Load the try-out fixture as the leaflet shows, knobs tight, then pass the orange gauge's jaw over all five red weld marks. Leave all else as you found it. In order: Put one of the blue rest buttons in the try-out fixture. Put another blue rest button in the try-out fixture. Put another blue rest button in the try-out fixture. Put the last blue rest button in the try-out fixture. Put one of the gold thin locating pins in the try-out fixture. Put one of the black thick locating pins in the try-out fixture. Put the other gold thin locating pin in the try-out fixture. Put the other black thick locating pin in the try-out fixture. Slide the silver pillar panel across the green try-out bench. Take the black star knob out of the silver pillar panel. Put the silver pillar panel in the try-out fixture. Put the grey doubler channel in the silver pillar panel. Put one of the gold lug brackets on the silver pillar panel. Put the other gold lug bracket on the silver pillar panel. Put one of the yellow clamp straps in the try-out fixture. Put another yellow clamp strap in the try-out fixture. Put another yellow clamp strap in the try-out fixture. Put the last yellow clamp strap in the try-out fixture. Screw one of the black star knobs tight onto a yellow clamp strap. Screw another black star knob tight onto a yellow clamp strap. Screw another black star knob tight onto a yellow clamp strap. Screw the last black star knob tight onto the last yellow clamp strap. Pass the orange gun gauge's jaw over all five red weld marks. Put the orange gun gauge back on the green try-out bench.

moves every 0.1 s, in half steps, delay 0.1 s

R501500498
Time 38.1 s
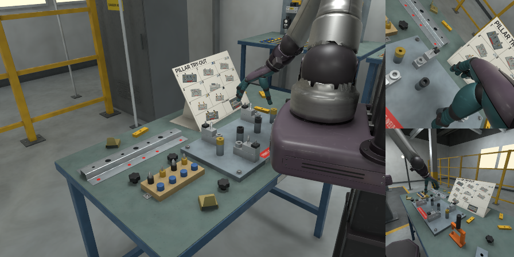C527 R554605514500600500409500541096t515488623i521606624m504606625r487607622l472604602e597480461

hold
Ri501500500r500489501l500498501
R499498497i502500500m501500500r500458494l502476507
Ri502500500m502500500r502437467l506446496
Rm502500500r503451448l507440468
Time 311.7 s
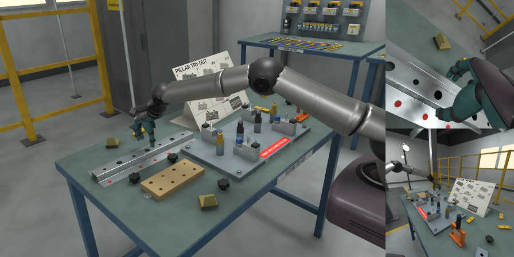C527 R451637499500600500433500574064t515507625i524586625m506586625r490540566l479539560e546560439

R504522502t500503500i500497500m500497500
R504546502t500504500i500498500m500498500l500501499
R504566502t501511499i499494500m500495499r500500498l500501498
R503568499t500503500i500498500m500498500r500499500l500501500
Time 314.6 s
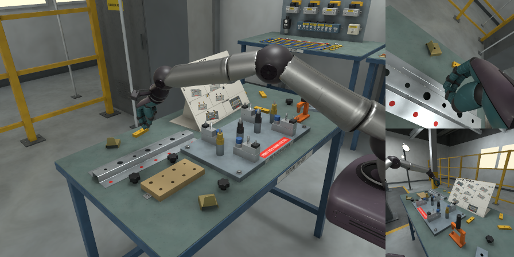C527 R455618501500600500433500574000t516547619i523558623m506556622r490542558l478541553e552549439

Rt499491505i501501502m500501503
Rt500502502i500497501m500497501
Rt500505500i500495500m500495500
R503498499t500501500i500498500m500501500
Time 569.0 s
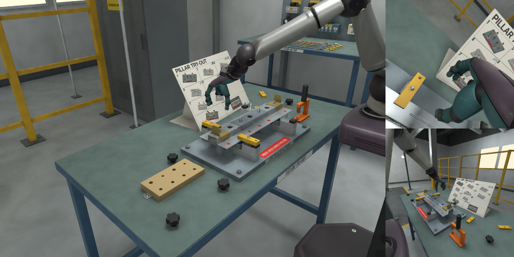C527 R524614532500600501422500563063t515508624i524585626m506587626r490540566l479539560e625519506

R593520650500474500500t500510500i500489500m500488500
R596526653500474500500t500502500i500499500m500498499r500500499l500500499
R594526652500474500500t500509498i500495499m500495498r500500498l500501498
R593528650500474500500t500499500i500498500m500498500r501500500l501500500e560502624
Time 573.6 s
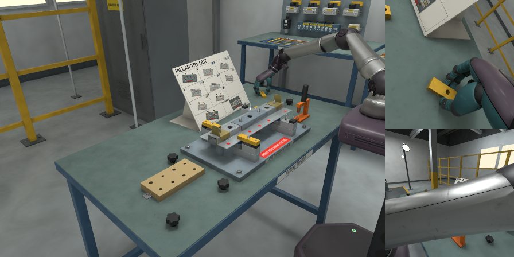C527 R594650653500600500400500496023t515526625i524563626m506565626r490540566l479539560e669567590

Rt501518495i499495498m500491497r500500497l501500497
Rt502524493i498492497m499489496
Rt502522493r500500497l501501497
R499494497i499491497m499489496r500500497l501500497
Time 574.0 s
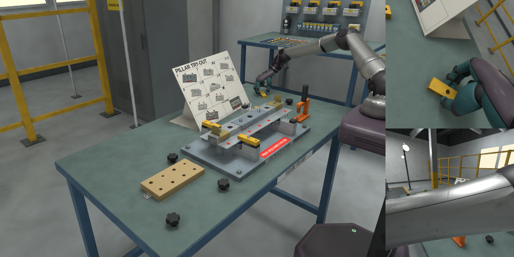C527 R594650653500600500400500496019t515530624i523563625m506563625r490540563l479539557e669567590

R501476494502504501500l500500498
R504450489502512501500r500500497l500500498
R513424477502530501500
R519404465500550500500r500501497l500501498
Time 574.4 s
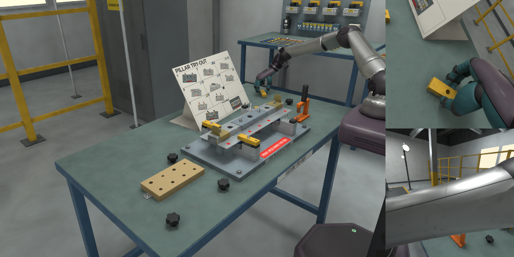C527 R594645652500600501400500501019t515530624i524563625m506563626r490540560l479540554e672562588

R527392446500574500500
R536384431498596499500
R541382417498610499500m500489495r500501498l500501498
R545382415500618500500
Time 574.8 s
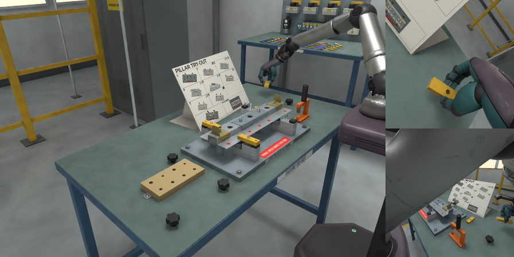C527 R599628642501600500411501545019t515530624i524563625m506563625r490541557l478541552e673535571

R542390420502614501500
R540396428501604503500r499502499l500501500
R537402433501596503500
R536404438501592503500
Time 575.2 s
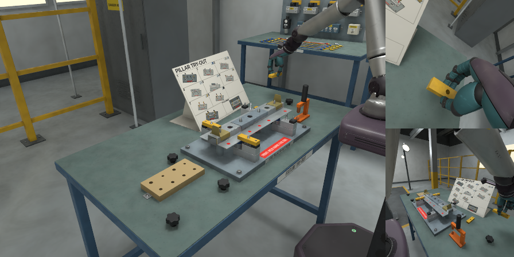C527 R605612630500600499451501587019t515530624i524563625m507563625r490543556l478542551e659515542

R534408439500590500500
R533414445500584500500
R528428454501572498500
R522448469501552498500
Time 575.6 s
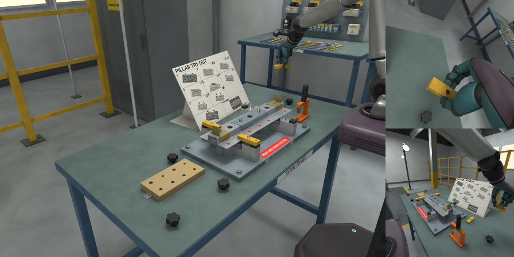C527 R610599621498600499494501600019t515530624i524563625m507563625r490543556l478542551e653510523

hold
R506486494
R501492498501504498500
R501496498
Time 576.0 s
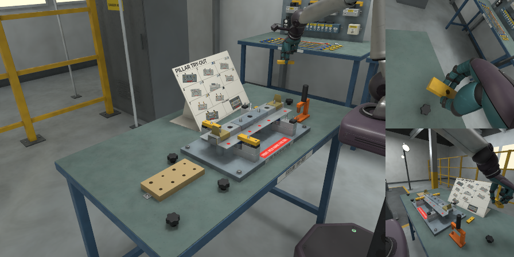C527 R611596619499600500507500600019t515530624i524563625m507563625r490543556l478542551e653509520

hold
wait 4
R504498500
hold
hold
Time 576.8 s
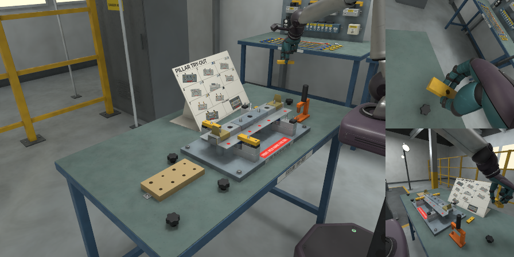C527 R611596619499600500507500600019t515530624i524563625m507563625r490543556l478542551e653509520

hold
hold
B498504500
B495512500
R500498496 B490522500
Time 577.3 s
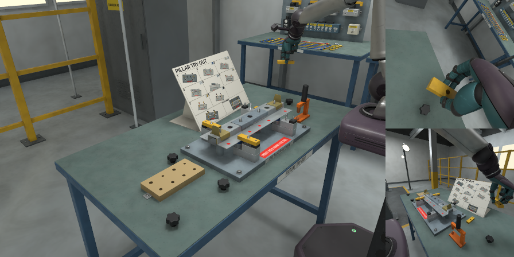C527 R611596619499600500507500600019t515530624i524563625m507563625r490543556l478542551e652509518

B485533500
B480542500
B477550499
B474556499
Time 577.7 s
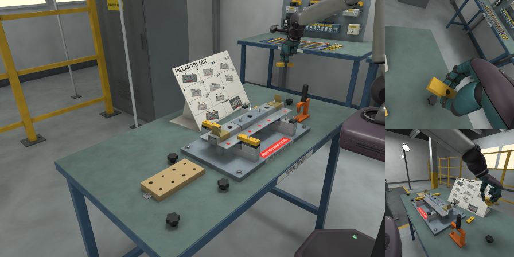C527 R606596604499600500507500600019t515530624i524563625m507563625r490543556l478542551e646509502

B472561500
B471563500
B471563500
B472560499
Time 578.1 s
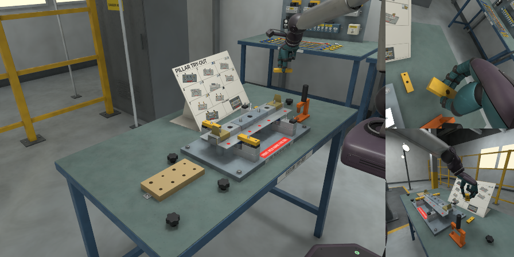C527 R596596577499600500508500600019t515530624i524563625m507563625r490543556l478542551e636509475

B473557499
B476551499
B479544500
B484535500
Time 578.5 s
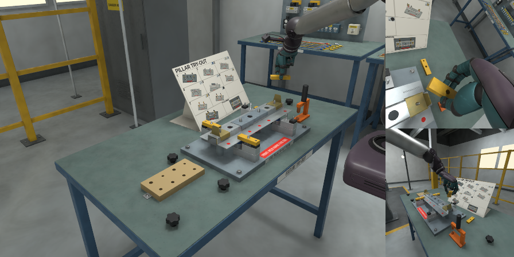C527 R587596553499600500508500600019t515530624i524563625m507563625r490543556l478542551e628509453

B488526500
B493515500
hold
hold
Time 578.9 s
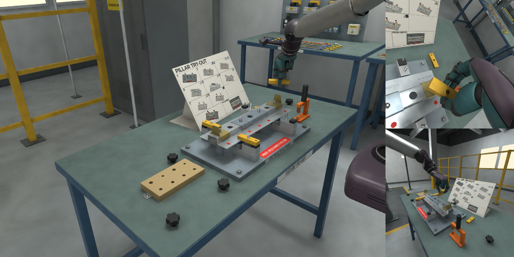C527 R584596543499600500508500600019t515530624i524563625m507563625r490543556l478542551e625509445

hold
hold
hold
hold
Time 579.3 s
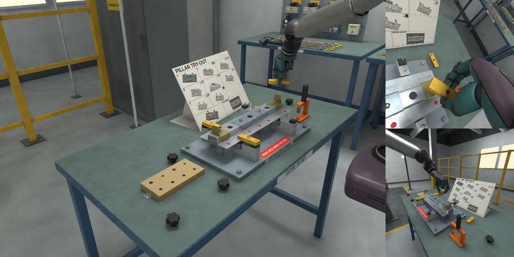C527 R584596544499600500508500600019t515530624i524563625m507563625r490543556l478542551e625509445

hold
R508512490500512500500
R512532479500528500500
R518560462500550500500
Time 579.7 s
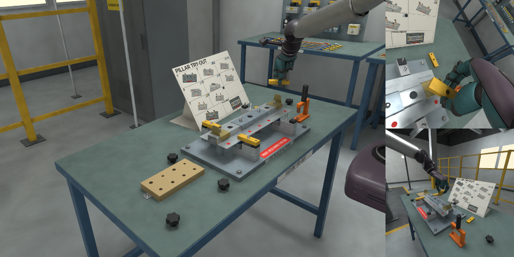C527 R585598543499600500513500599019t515530624i524563625m507563625r490543556l478542551e624509445

R523582449498568499500
R528596440498580499500
R530598437499584497500
R528586445501574498500
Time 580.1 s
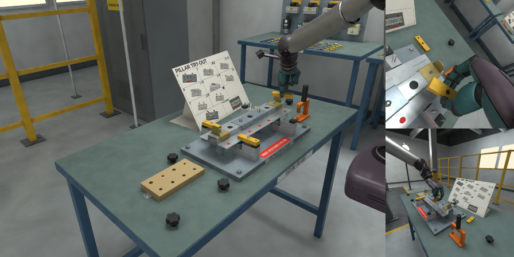C527 R588612535499600499549501587019t515530624i524563625m507563625r490543556l478542551e615512445

R521566457501560498500
R514540474500538500500
R508520486
R506506494
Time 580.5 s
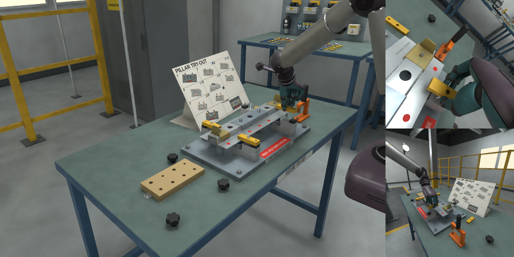C527 R590621529499600500570500571019t515530624i524563625m507563625r490543556l478542551e608515446

hold
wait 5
R504498502
hold
hold
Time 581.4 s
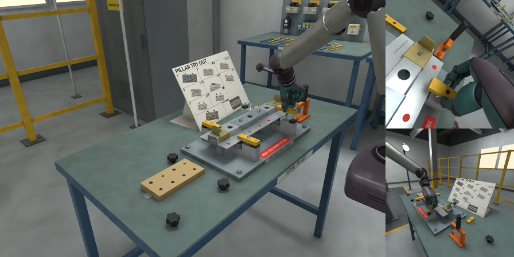C527 R591621529500600500571501570019t515530624i524563625m507563625r490543556l478542551e608515447

hold
hold
R501506498
R501516498
R501522498
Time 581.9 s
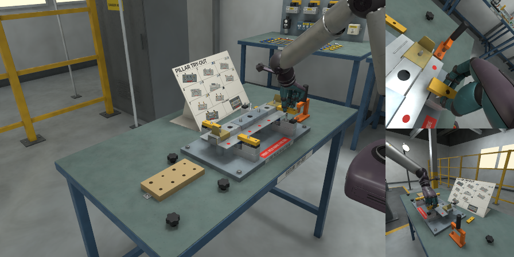C527 R591622529500600500571501570019t515530624i524563625m507563625r490543556l478542551e607515447

R503526499
R503524499500500500500
R503524499
R503522499t503520493m499488494
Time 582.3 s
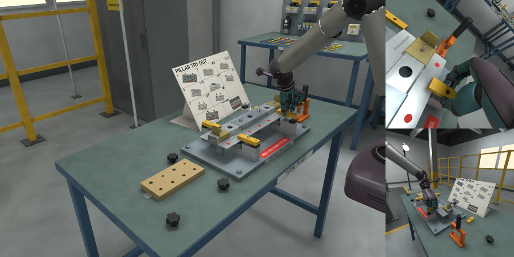C527 R591626529500600500571500570019t515530624i524563625m507563625r490543556l478542551e605517448

R503520499
R503512499
hold
hold
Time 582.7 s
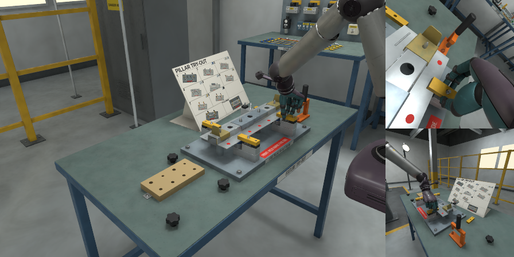C527 R591629529500600500571500571019t516529624i524563625m506563625r490543556l478542551e603518449

hold
Rt501511497i499495499m500494498
R501492498t500500501i500499500m500499500
R502472501t500498500i500502500m500502500
R501446503t500496500i500504500m500504500
R501422514t500494499i500508500m500508500r500499502l500499501
R500410525i500506500r501496503l501498505
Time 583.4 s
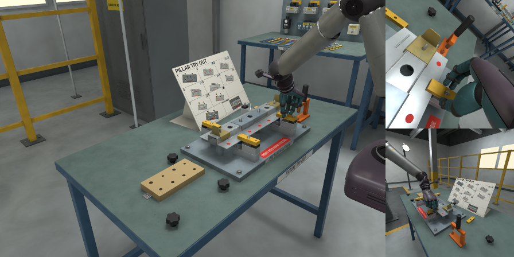C527 R591624530500600500571500571025t516526624i524566625m506566625r490543556l478542551e606516447

R497414542t499497500r500499505l500499503
R496426557500498500500t499498500i500503500m500503500r500499503l501499505
R493446576i500502500r500501505l501499504
R491464591m500501500
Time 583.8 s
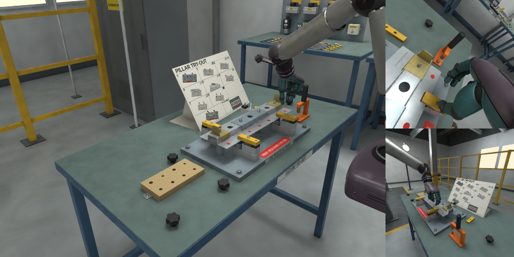C527 R590611536500600500571500571037t515521624i524572625m506573625r490541561l478540556e609515448

R488484610500498500500l500499502
R485502627r500500502
R485522643l500500501
R483538655502498501500
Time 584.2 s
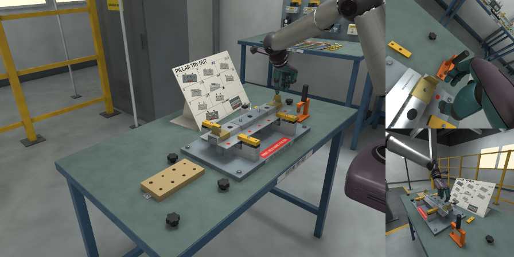C527 R587609554500600499570501571038t515521624i524573625m506573625r490541565l478539559e602522460

R484550658502496501500r500499501
R483560655
R485568643
R488576626502498501500
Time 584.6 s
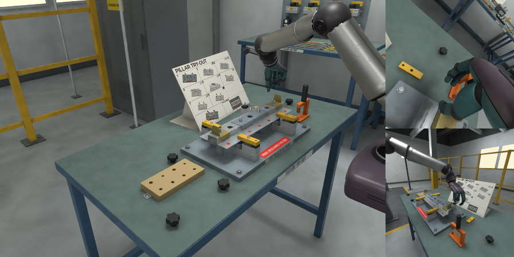C527 R584616578500600499569500572038t515521624i524573625m506573625r490540566l478539560e596538480

R489582603
R491588582502498501500
R493590558
R496586537
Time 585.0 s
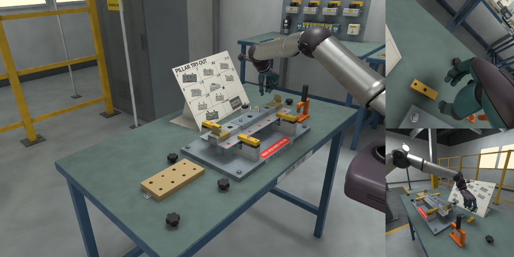C527 R582629595500600499568500573038t515521624i524573625m506573625r490540566l478539560e595555494

R498562520
R501534507
R502512501
hold
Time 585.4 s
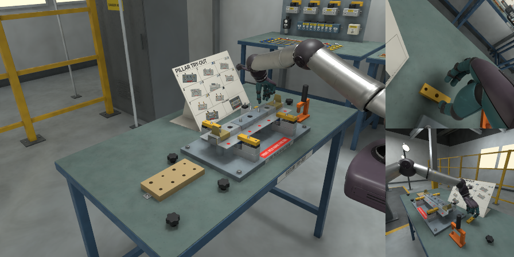C527 R582639598500600499568500573038t515521624i524573625m506573625r490540566l478539560e594561497

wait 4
R501498498
hold
hold
R499518497
R499540497
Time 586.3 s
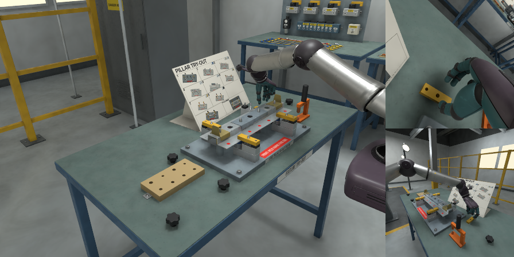C527 R582639598500600500568500573038t515521624i524573625m506573625r490540566l478539560e594561497

R499556497
R501558498t500504500i500496500m500495500
R502544496
R501528498i500496500m500495500
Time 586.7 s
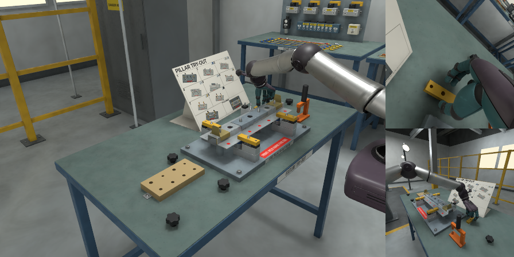C527 R581647598500600500568500573033t515522624i524571625m506571625r490540566l478539560e593565498

Rt500503500i500496500m500495500
Rt500503500i500496500m500495500
Rt500503500i500496500m500495500
Rt500503500i500496500m500500499
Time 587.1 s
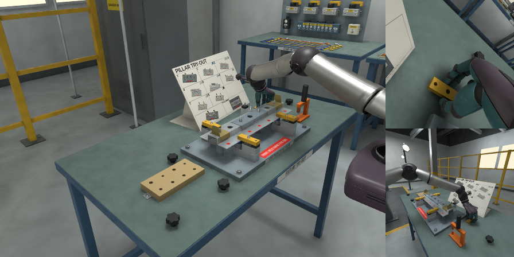C527 R581650598500600500568500573024t515526624i524566625m506565626r490540566l478539560e593566498

Rt500503500i500496500
Rt500499500i499500500m500499500
Rt500507498i499497499m500495499r500500499l501500499
Rt501515496i499493498m500491498r500500497l501500497
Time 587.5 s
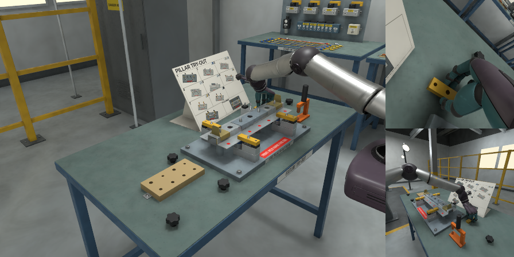C527 R581650598500600500568500573022t515527624i523564625m506564625r490540566l479539559e593566498

Rt502520494i499490497m499489496
Rr500500497l501500497
R502492496t502520494i499490497m499489496r500500497
R500466496r500500497l500500498
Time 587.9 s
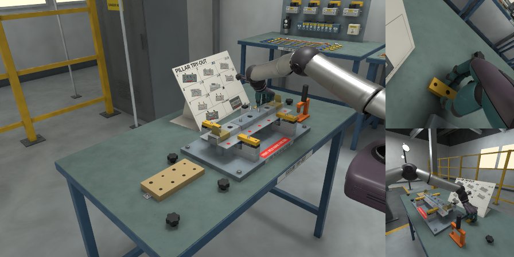C527 R581650598500600500568500573019t515529624i524563625m506562625r490540562l479539556e593566498

R497434489r500500497l500500498
R487402474e506438473
R477386455r500501497l500501498
R463386434
